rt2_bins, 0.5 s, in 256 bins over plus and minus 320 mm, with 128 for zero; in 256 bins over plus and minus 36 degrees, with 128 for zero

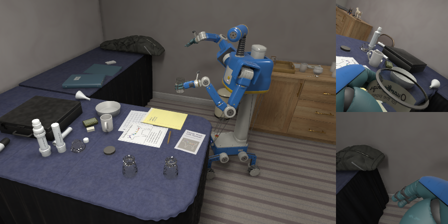R 425 -490 1207, 79 -17 -59, -34 -92 -18, 96, tips 15 -12 123, 21 106 124, 4 106 125. L 594 139 1045, 62 -69 -37, -74 -67 0, 62, tips 15 -9 124, 21 -84 125, 4 -87 125. Base. Camera 889 1847 1821, -10 -85 -51, -99 11 2

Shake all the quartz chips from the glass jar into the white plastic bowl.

0 128 128 128 128 128 128 0 128 128 128 128 128 128 128 128 128 128 128 128 128 128 128 129 128 128 128 128 128 128 128 128 128 172 81 160
